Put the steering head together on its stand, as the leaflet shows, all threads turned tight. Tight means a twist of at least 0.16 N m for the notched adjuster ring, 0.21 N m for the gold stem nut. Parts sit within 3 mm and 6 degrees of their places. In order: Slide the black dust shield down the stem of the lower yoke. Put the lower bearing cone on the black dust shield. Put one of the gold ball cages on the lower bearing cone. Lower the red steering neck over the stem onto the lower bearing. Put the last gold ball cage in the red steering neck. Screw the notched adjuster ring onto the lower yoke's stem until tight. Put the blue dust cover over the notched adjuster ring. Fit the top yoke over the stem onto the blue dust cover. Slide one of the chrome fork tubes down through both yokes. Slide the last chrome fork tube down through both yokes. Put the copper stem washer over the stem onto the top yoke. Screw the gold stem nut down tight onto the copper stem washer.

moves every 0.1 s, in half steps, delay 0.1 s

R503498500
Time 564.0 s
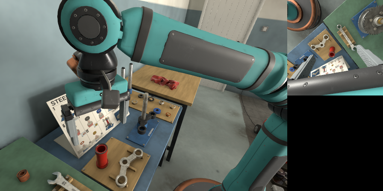C531 R481563312500600500423500436110

R505500510500502500500
R509506524500504500500
R510516555501510501500
R512524589503518503464
R511528620503526503500
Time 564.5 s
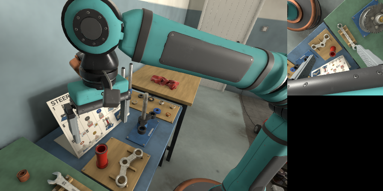C531 R481564315500600500422500437110

R508530638503530505500
R507530645503536505500
R509528650505540507500
R512528649506546505500
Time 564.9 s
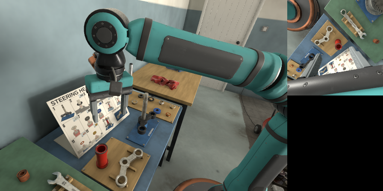C531 R482570337498600501412499452074

R513528651506552508500
R515530649506560508500
R517530649506566511500
R520532649505574512500
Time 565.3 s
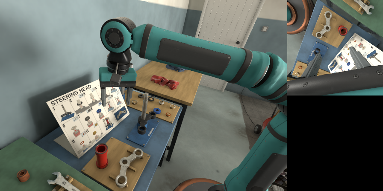C531 R483574358495600504403496474074

R523534649504580514500
R526536649504586517500
R529538648503592518500
R533540647501598520500
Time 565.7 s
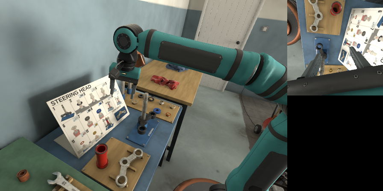C531 R486581384490599509403488521074

R536540644500602524500
R538544644499604526500
R543544642497606527500
R547548640496606529500
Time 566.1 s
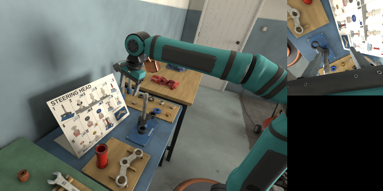C531 R491587406484598515430478569074

R548548639493606532500
R553552636492602533500
R555552634491600532500
R560556631489594533500
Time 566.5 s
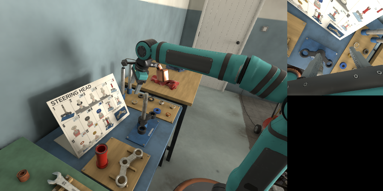C531 R497594426479596521475475594074

R560558628489590533500
R566560625489582530500
R567562623489576530500
R570566620489570528500
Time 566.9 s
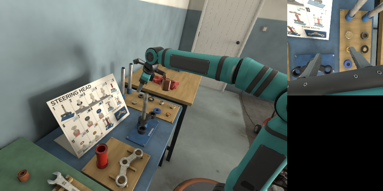C531 R508605449473593527533483593074

R571570616490562526500
R572572612490556523500
R573576608491550522500
R573580605491544519500
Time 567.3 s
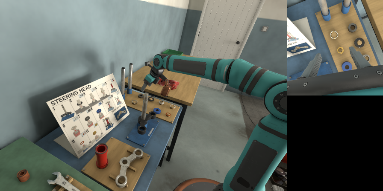C531 R517615465470591530561494579074

R573586599493538517500
R568594592494532516500
R563598585495528514500
R549592568496524510500
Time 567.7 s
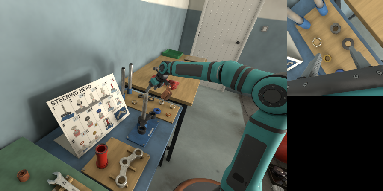C531 R529630483468589533578506562074

R531578546496518507500
R514552526
R505528510499506501500
hold
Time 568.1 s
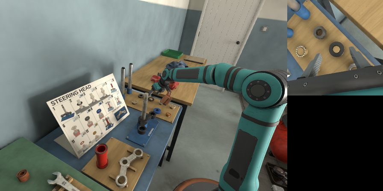C531 R534642491467588534583510555074

hold
hold
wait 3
R500494497
hold
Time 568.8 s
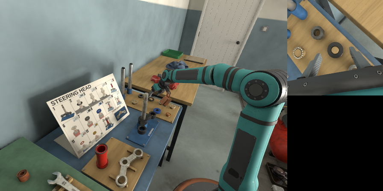C531 R534643491467588534584510554074

hold
hold
R500500497
R496508499501494501500
R490520502501488501500
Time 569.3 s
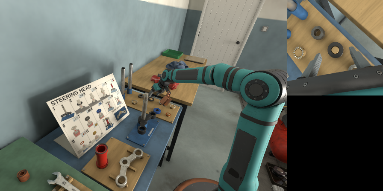C531 R534643491467588534584510554074

R485534505503478503500
R485546508503474503500
R486544506503478503500
R490538505501486501500
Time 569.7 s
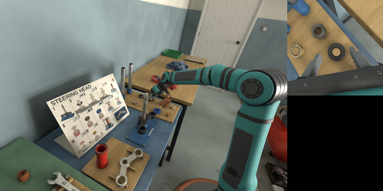C531 R532649492463587531577511563074

R495528503
R496518502
hold
hold
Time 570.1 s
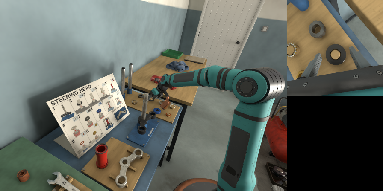C531 R531654493461587530574511566074

hold
R501498499500500500460
R501498499500500500460
R501498499500500500460
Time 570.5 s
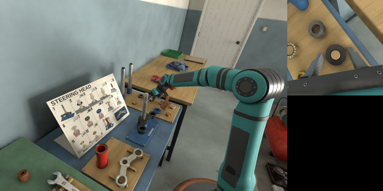C531 R530654493461587530574511566055

R500498497500500500490
R500498497500500500490
R500498497501500499490
hold
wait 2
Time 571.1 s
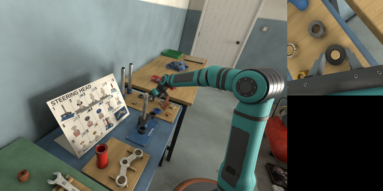C531 R530654493461587530574510566052

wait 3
R500482497
R500462494
R497426482500498500500
R494398465501496501500
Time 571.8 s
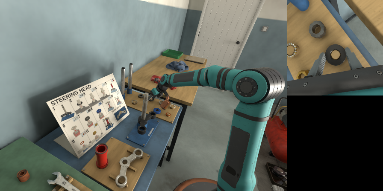C531 R530651493462587530575510566052

R488380444501494501500
R484376427500490500500
R482378415500486500500
R480380408500482500500
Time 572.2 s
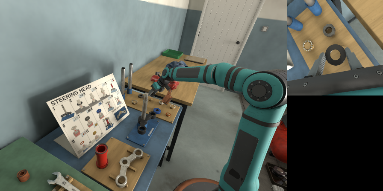C531 R529634484460587529572510569052

R480384402500478500500
R480388396500476500500
R476394391499472501500
R478398387499468501500
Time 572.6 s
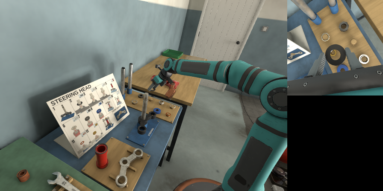C531 R526616469458587524564510576052

R475402384499466501500
R474406381500466500500
R476412377500468500500
R474420373500472500500
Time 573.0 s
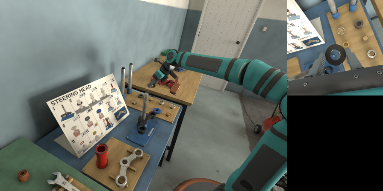C531 R522603454454587517551510585052

R474428367500474500500
R472438366500478500500
R472456363499482501500
R472478368499486501500
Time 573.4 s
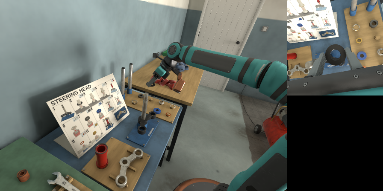C531 R518591433453587511539509592052

R478502395499490501500
R486520429
R493520462
hold
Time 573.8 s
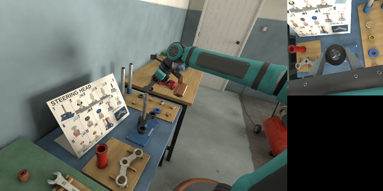C531 R515589416452587508533510594052

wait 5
R503498500
hold
hold
hold
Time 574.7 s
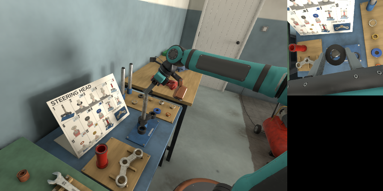C531 R514591414451587507532510594052

R497506497
R494516495
R494532495
R497546497
R501548499
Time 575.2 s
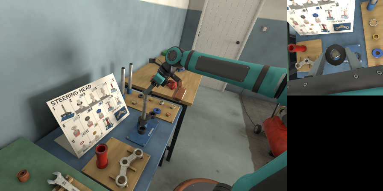C531 R513595414451587507532510594052

R501542499
R501534499
R501526499
R501522499
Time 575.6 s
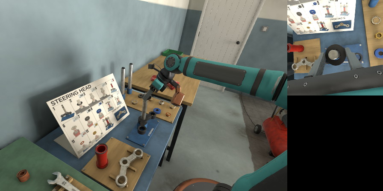C531 R513602414451587507532510594052

R501520499
R501516499
R501512499
hold
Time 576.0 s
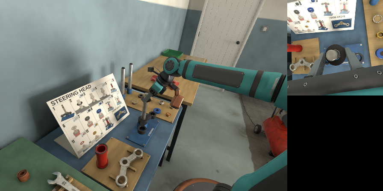C531 R513605414451587507532510594052

hold
hold
hold
R503510500
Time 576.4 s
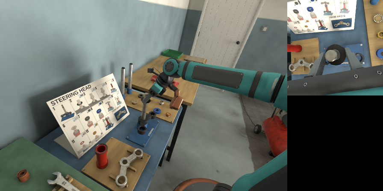C531 R513606414451587507532510594052

R503524500
R503548500
R503570500
R503586500
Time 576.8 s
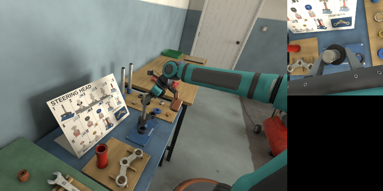C531 R513610414451587507532510594052

R503594500
R503596500
R503592500
R503576500
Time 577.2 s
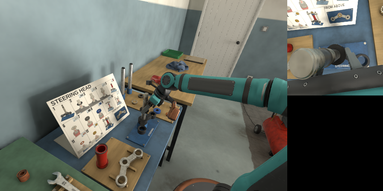C531 R513627414451587507532510594052

R503558500
R503538500
R503524500
R503512500
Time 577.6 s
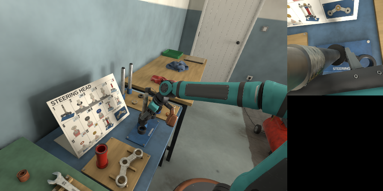C531 R513634414451587507532510594051

hold
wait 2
R503498500
hold
R503498500500500500519
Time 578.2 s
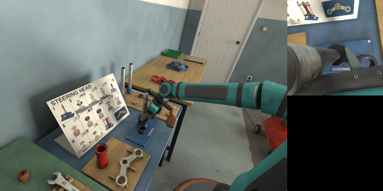C531 R513636414451587507532510594051

hold
hold
hold
hold
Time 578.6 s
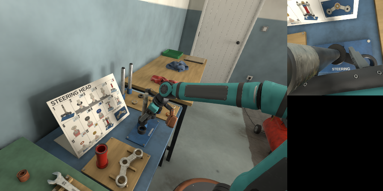C531 R513636414451587507532510594070

hold
R515490495
R532482491
R559472499
R582468516501502499492
R592472553501508499500
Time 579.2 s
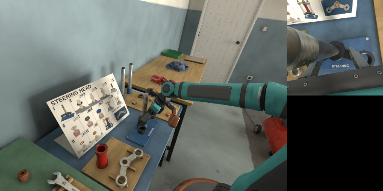C531 R517634413451587507532510594070

R592480587501512499500
R585488615501520501500
R580496630501524501500
R573502637503532500500
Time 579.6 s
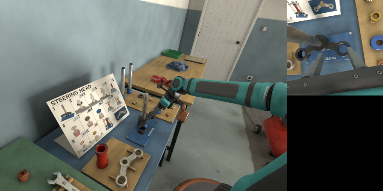C531 R532630427452587511538510592062

R569506642503536500500
R565508643503540500500
R562512644503540500500
R558516645504538498500
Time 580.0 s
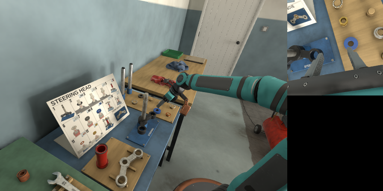C531 R541631446454587519552510585062

R555524643504532498500
R550534640504526498500
R542544631503520500500
R529548603503516500500
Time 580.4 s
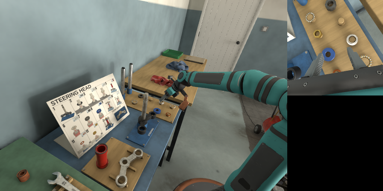C531 R550635468458587528567509574062

R516544570
R505530537
R502516515
hold
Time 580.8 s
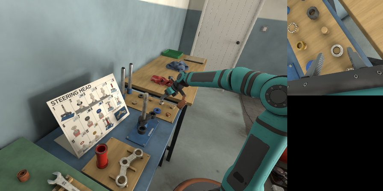C531 R553642482460586531572508569062

hold
hold
hold
R494508498
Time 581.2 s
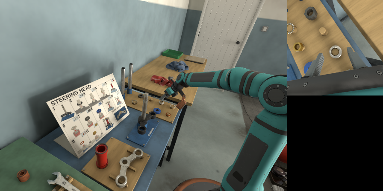C531 R553643483460586531572508569062

R491520498
R487538499
R486548501
R487546502
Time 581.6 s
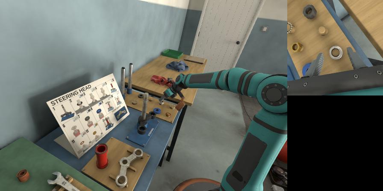C531 R552647483460586531572508569062

R490538502
R493526502
R496518502
hold
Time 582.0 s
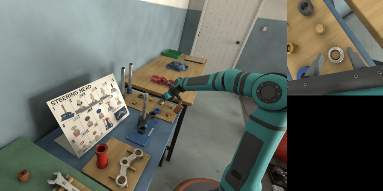C531 R550653483460586532572508569062

hold
hold
R500498497500500500460
R500498497500500500460
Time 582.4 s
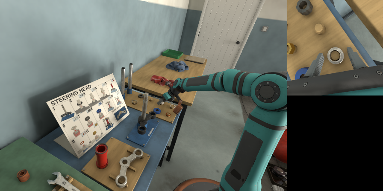C531 R550654484460586531572508569054

R500498497500500500460
R500498497500500500490
R501498499500500500490
R501498499500500500490
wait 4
R500482497
R500464494
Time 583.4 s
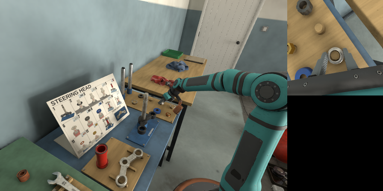C531 R550654484460586531572508569041

R499432477
R496408456501498501500
R492394431501494501500
R486390413501492501500
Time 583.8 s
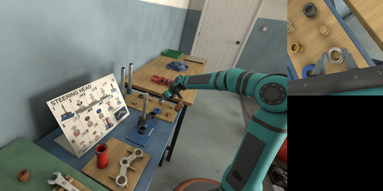C531 R550644480460586531572508569041

R480394402500488500500
R474398397499484501500
R469402393499478501500
R464404393499476501500
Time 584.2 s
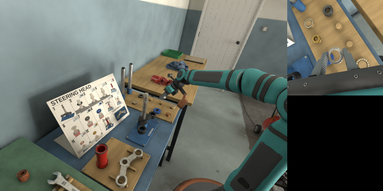C531 R547628465458586529567508574041

R458406391499472501500
R452406391497470500500
R448410393497468500500
R443410396499468501500
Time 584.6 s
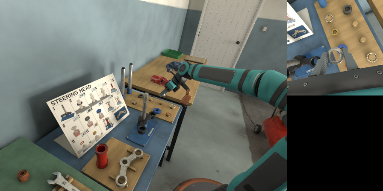C531 R542615450455586523557508582041

R436412398499470501500
R430416398499472501500
R423418400499476501500
R419424401499480501500
